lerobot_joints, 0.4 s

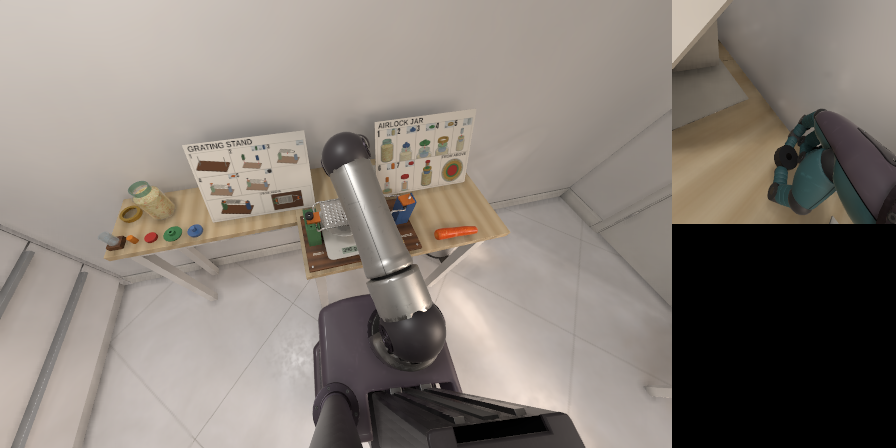R joints -16 67 -30 65 81 37 -80, 743 73 53, 1 1 -100, 87 49 1, 12, tips 18 28 106, 17 66 108, 7 45 63, -10 42 56, -22 42 51. Torso joints 696. Base. Camera 13 148 777, 53 -5 -85, -10 -99 0
{"j1.pos": -16.0, "j2.pos": 67.1, "j3.pos": -30.1, "j4.pos": 65.4, "j5.pos": 81.1, "j6.pos": 37.4, "j7.pos": -80.4, "grip.pos": 13, "thumb_x.pos": 17.7, "thumb_y.pos": 27.9, "thumb_z.pos": 105.9, "index_x.pos": 17.4, "index_y.pos": 65.7, "index_z.pos": 107.6, "middle_x.pos": 6.5, "middle_y.pos": 44.8, "middle_z.pos": 63.0, "ring_x.pos": -10.5, "ring_y.pos": 41.9, "ring_z.pos": 56.3, "little_x.pos": -21.9, "little_y.pos": 41.7, "little_z.pos": 51.3, "t1.pos": 695.9, "forward.pos": 0.0, "left.pos": 0.0, "turn_left.pos": 0.0}

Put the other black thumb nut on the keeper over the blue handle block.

{"j1.pos": -13.7, "j2.pos": 52.1, "j3.pos": -31.0, "j4.pos": 87.1, "j5.pos": 84.3, "j6.pos": 37.1, "j7.pos": -91.8, "grip.pos": 0, "thumb_x.pos": 17.2, "thumb_y.pos": 31.8, "thumb_z.pos": 104.0, "index_x.pos": 18.5, "index_y.pos": 59.1, "index_z.pos": 105.1, "middle_x.pos": 6.5, "middle_y.pos": 44.8, "middle_z.pos": 62.9, "ring_x.pos": -10.7, "ring_y.pos": 42.2, "ring_z.pos": 56.0, "little_x.pos": -21.4, "little_y.pos": 41.7, "little_z.pos": 51.2, "t1.pos": 695.9, "forward.pos": 0.0, "left.pos": 0.0, "turn_left.pos": 0.0}
